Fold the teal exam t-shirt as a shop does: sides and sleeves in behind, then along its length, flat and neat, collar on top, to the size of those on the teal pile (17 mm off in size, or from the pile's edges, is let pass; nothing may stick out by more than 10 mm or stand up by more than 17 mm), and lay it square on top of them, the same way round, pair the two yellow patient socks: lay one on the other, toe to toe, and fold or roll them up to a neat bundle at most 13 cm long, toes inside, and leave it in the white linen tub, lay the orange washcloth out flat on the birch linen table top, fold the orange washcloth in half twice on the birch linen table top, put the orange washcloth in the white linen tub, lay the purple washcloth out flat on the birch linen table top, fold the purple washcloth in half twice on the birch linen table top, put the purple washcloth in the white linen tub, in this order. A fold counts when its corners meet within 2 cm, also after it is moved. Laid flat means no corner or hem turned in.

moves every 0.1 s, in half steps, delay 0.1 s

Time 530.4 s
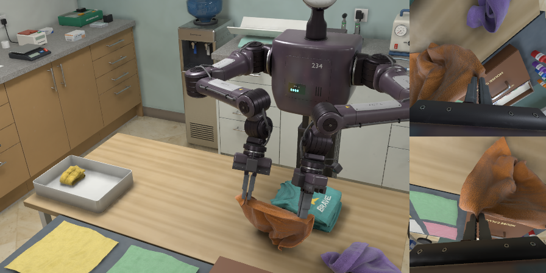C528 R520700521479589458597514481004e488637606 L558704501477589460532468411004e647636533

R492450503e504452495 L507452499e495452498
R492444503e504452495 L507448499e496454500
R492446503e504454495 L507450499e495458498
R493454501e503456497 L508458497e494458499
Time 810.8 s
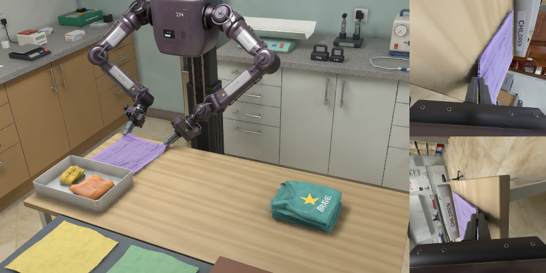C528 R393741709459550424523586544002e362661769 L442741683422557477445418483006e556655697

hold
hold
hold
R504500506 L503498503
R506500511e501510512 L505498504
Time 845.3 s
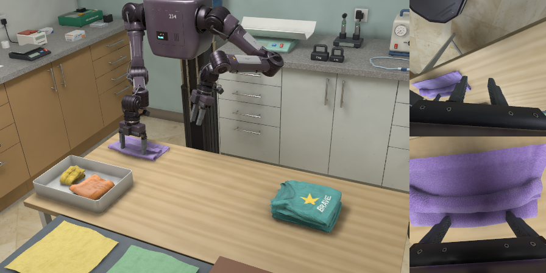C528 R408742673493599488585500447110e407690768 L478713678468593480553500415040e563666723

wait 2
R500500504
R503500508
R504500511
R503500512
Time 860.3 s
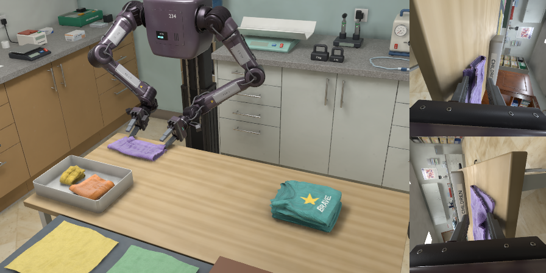C528 R398738705463532413512595529035e372652738 L440739679441530425481405476035e547683734

hold
R500500500
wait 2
R501500503
R502500505498498499500 L500500500
R503500508 L498498499
R504500511 L497498497
R505500513 L497496497
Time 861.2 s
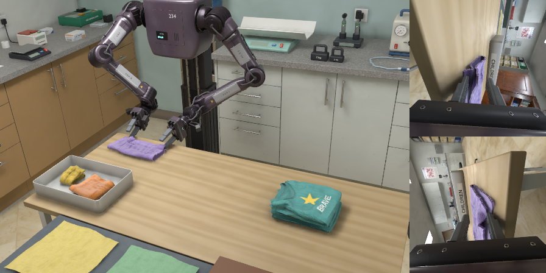C528 R399739705464531412512595529035e373653737 L440739679441531425481405476035e547683734

R505500513 L497496497
R507500514 L495496496
R506498516 L495496496
R506496516 L495496496
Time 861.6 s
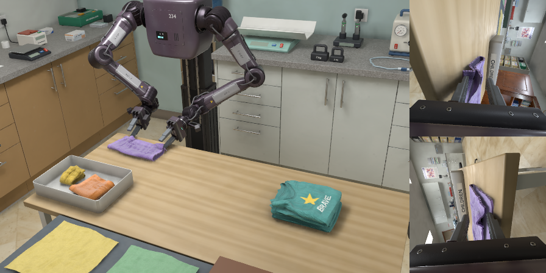C528 R400739708464531412512595529035e372654739 L439738678441531425481405476035e546684733

R505496513 L495496496
R504496511e494506508 L495498498
R504496511502500501500e492506508 L495498498503500499500
R504496511e496502505 L496498498
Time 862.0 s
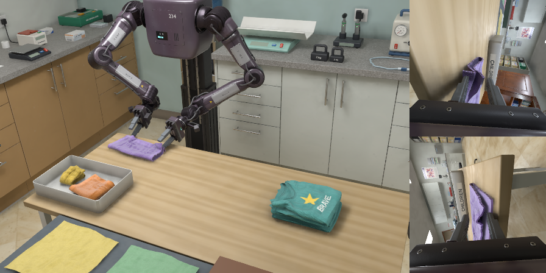C528 R401738710464531412512595529035e371656740 L438738677441531425481405476035e546684733

L498498499500500500500
hold
hold
hold
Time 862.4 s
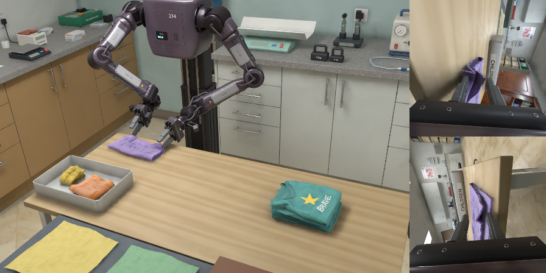C528 R402738711464532412512595530035e370656741 L437738676441532426480405475035e546684732

L501496503
L501492503
L502490505497500501500
L502488505
L501488503
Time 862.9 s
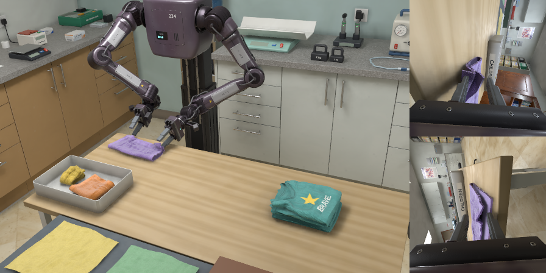C528 R402738711464532412512595530035e370656741 L438736676441531425481405476035e546684733

L499490502
L499490502
L499492502
L501494503
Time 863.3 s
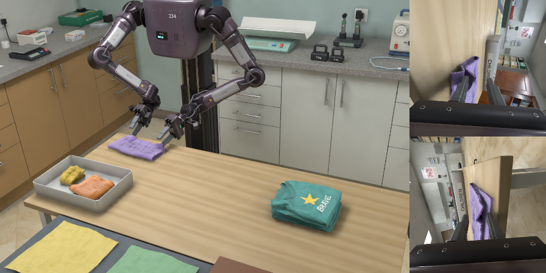C528 R402738711464532412512595530035e370656741 L438734676441531425481405476035e547683732

hold
hold
hold
L498502499503500499500
L498504499506500496500
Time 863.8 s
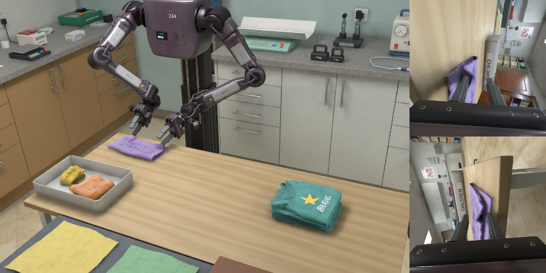C528 R402738711464532412512595530035e370656741 L438734677441531425481405476035e547683732

L500506500508500492500
L500506500508500492500
L498506499509500493500
L498508499509500493500
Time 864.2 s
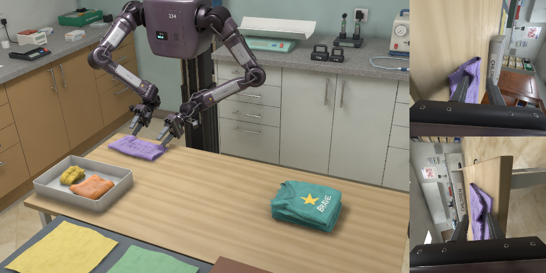C528 R402738711464532412512595530035e370656741 L438735676442537427477407471035e547683731

L500506500509500493500
L499504502507500494500
L499502502503500497500
hold
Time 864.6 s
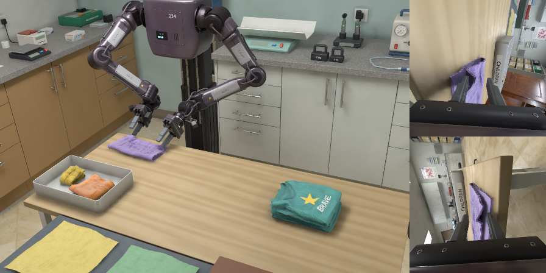C528 R402738711464532412512595530035e370656741 L437737676445545430472411465035e547683730

hold
L499500502500500500495
L499502502
L501504503
L501504503
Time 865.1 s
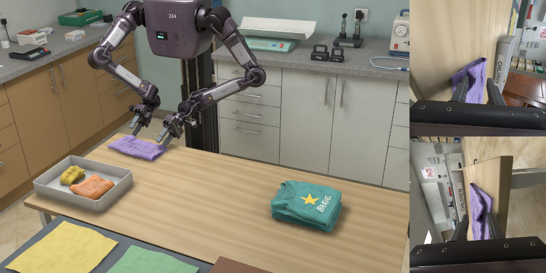C528 R402738711464532412512595530035e370656741 L437737676445546430472411464035e547683730

L501504503
L500504504
L500504504
L501506503500500500495
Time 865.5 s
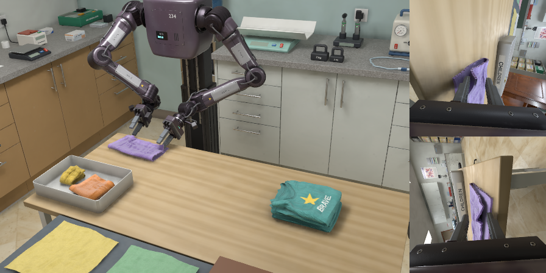C528 R402738711464532412512595530035e370656741 L437739676445545430472411464030e547683731

L501506503
L501504503500500500495
L501504503
L501502503500500500495
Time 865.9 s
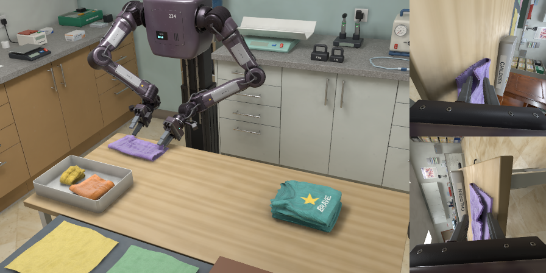C528 R402738711464532412512595530035e370656741 L438740676445546430472411464020e547683731

L501500503
L501500503498500499495
hold
L499498502500500500497
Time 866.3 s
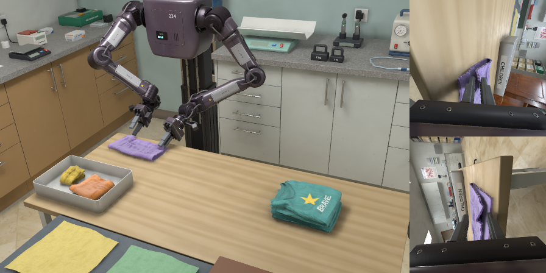C528 R402738711464532412512595530035e370656741 L438741676445545430472411464010e547683731

hold
L499498502500500500497
hold
hold
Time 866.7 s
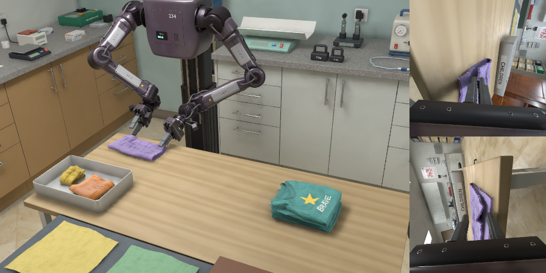C528 R402738711464532412512595530035e370656741 L438741676445546430472411464003e546683731

R506498496501498498500 L501494503
R515498491501494498500 L502488501503500499500
R522498485503492499500 L500486500503500497504
R525496483503492499500 L500484500503500497500
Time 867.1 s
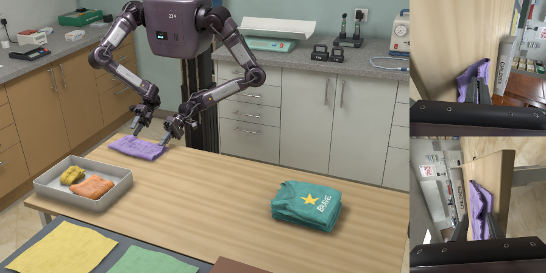C528 R404738710467533412512594531035e372655740 L438739676445547431471412463003e547683731

R526496481503492499500 L501480498503500497500
R528496482503492499500 L503480499504500495500
R528496482503492499500 L502480501504500495500
R528496482503492499500 L499480502503500497500
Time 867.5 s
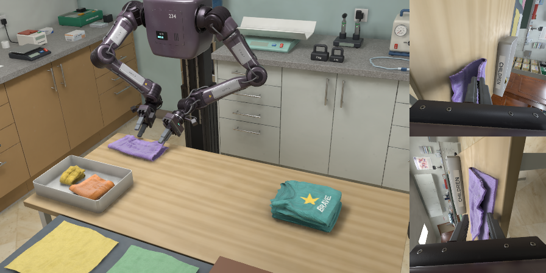C528 R410737705473535410511594534035e376652736 L438735675446550432469414461003e548682729

R528496482503490499500 L500482500503500497500
R525496483503492499500 L500484500503500497500
R520496485502494501500 L500486500503500497500
R516496489500494500500 L500486500503500497500
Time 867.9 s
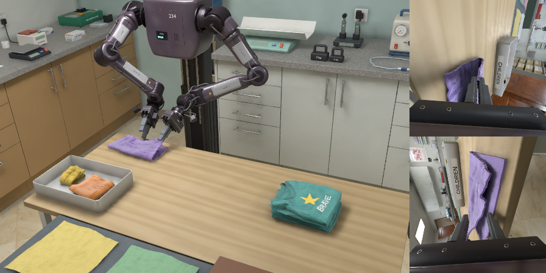C528 R415736700478537410509593536035e382649731 L438732675447553434467415458003e549681728

R508498497e511496494
R502498501e503502499
Re502500501
hold
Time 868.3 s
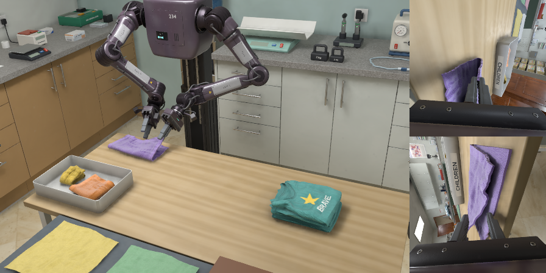C528 R417736699480537409508593536035e384648730 L438730675448554434466416457003e550681728

hold
hold
hold
R503500499500502500500
R506500496500506500500
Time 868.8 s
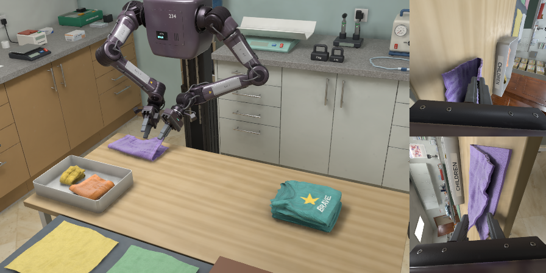C528 R417736699480537409508593536035e384648730 L438731675448554434466416457003e550680728

R507500494500508500500
R508500492498508499500
R506500492497508501500
R506500492497508501500
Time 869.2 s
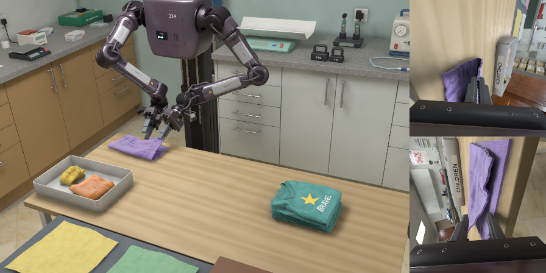C528 R419736697475536410510593535035e383651732 L438731675448554434466416457003e550680728

R504500491497510501500
R504500491498512499500
R502498490498510499500
R501500492497508501500
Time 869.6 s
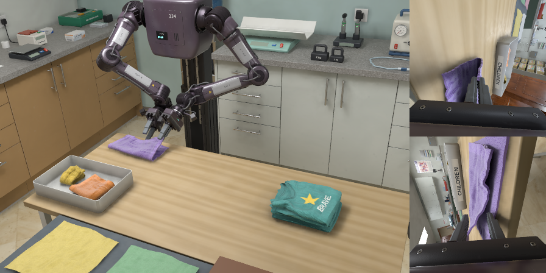C528 R420737694467535412513594533035e382656735 L438731675448554434466416457003e550680728

R499500488497508501500
R497500486497504501500
R494498484497502501500
R492498483497502501500
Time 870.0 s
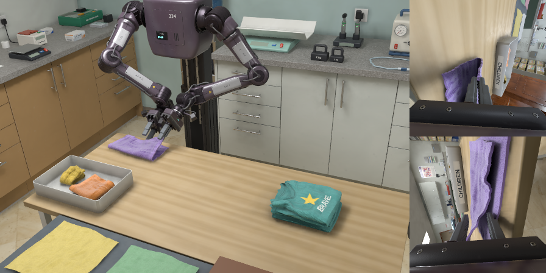C528 R419737691463533413513594531035e383658736 L438731675448554434466416457003e550680728

R489500484497504501500
R489500486
R486498492497504501500
R481496498
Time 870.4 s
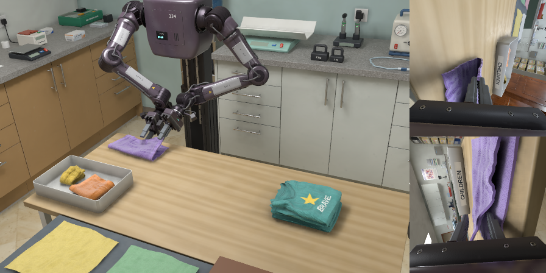C528 R417737687461532414513595529035e384657735 L438731675448554434466416457003e550680728

R481496505500504500500
R481494509500506500500
R483494510500506500500
R484496511501504498500
